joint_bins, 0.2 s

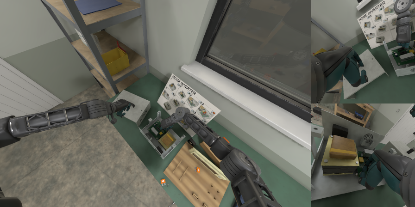R joints 49 15 -74 59 92 -68 -80, 482 -16 35, -7 -4 -100, -37 93 -1, 0, tips 18 36 106, 19 54 108, 7 45 63, -10 43 56. L joints 81 75 -103 124 49 -45 46, 476 257 230, 0 1 -100, -94 35 0, 6, tips 18 -32 106, 18 -62 108, 7 -43 74, -10 -40 66. Torso joints 478. Base. Head 11 59. Camera 227 13 827, 51 10 -86, 20 -98 0

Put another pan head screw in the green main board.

131 129 121 127 134 131 127 0 128 128 128 128 128 128 128 128 128 128 128 128 128 128 128 128 128 128 128 16 128 128 128 128 128 128 128 128 128 128 128 128 128 128 128 128 128 128
